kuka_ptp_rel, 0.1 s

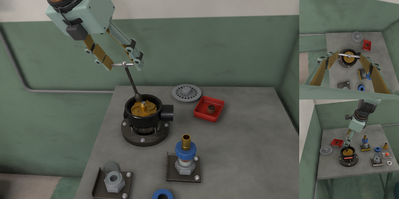R joints -35 43 100 41 13 -78, 782 579 1081, 28 38 -88, 94 -30 17, 95. Torso joints 257. Camera 941 -37 1426, -11 78 -61, 99 9 -6

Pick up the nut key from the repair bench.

PTP_REL {A1 0.10, A2 0.29, A3 -0.03, A4 0.89, A5 -0.15, A6 -1.01}
GRIP(85.8)
